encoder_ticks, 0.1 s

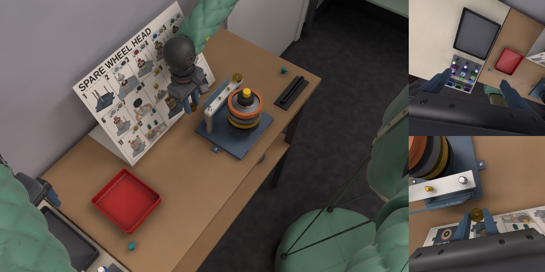R joints 89 23 -107 103 -87 74 -93, 678 54 952, -14 2 -99, 15 99 0, 28. L joints -31 117 20 101 111 -72 20, 709 593 1185, 0 0 -100, 0 -100 0, 110. Torso joints 782. Camera 298 659 1903, 26 -47 -84, -88 -47 -1
3058,2307,832,3215,1056,2885,993,28,1700,3381,2270,3198,3309,1223,2272,110,782

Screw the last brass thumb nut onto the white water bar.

3099,2302,844,3234,1089,2930,802,0,1703,3382,2270,3198,3310,1221,2271,110,780
